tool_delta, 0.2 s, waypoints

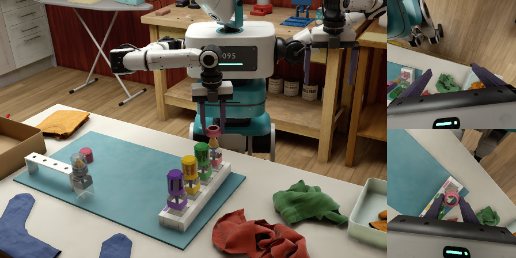R 31 723 1315, 0 100 0, 100 0 5, 50. L 416 586 1372, 0 100 0, 99 0 -12, 128. Base. Camera 916, -2 48 88, 100 5 0

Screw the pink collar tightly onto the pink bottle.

R500499526500500500496 L500500500 B500500500
